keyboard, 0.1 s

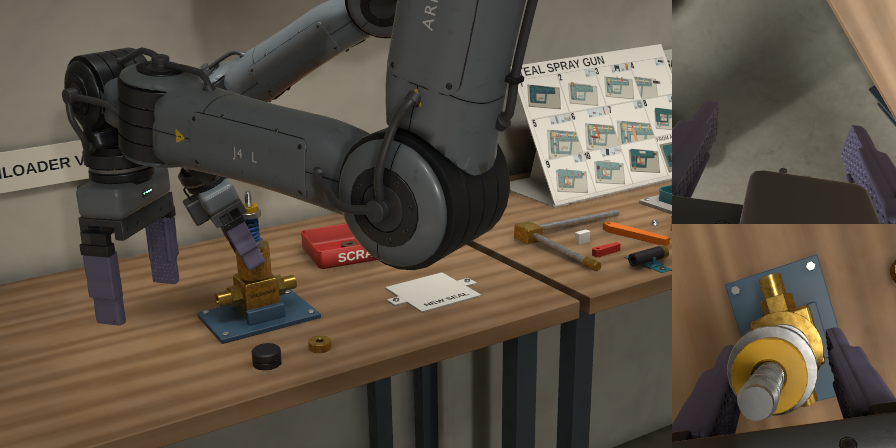R -157 461 1224, 35 93 13, 35 0 -94, 61. L -221 350 829, 0 100 0, 34 0 94, 94. Base. Camera 1421, -2 33 94, 100 5 0

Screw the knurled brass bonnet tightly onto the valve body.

R> d1 f1 s1 q12
